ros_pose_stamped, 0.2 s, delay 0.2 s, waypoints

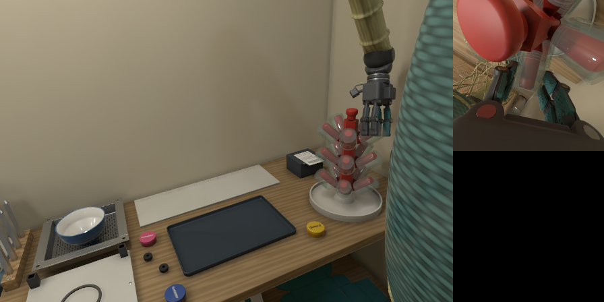R 419 -478 298, -22 35 -91, -22 -93 -30, 51. Camera 72 430 673, 70 -58 -42, -67 -74 -9
pose: {position: {x: 0.4193, y: -0.4784, z: 0.2976}, orientation: {x: -0.973, y: 0.091, z: 0.127, w: 0.168}}
gripper: {position: 0.0507}

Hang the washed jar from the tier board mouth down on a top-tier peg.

pose: {position: {x: 0.4185, y: -0.4781, z: 0.2974}, orientation: {x: -0.973, y: 0.095, z: 0.125, w: 0.169}}
gripper: {position: 0.0618}
